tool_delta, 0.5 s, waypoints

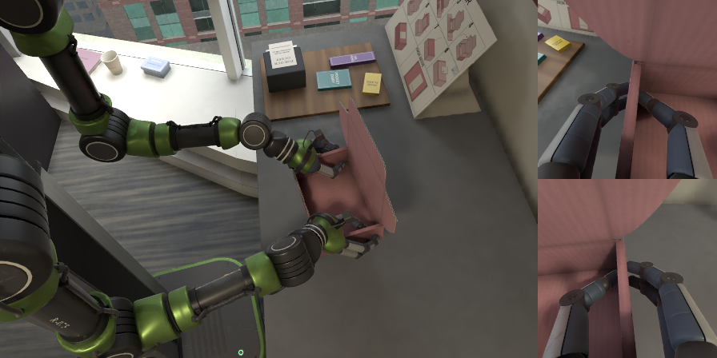R 123 877 394, 81 57 13, 20 -5 -98, 4, tips 0 -16 143, 12 6 146, -12 6 146. L 73 883 621, 75 58 33, 33 12 -94, 4, tips 0 20 144, 12 -1 146, -12 -1 146. Base. Camera 1789, -10 84 54, 99 11 0

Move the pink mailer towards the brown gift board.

R501499500500500500496t500508497i500490496m500490495 L501501500500500500496t500488496i500512494m500510495 B525577498
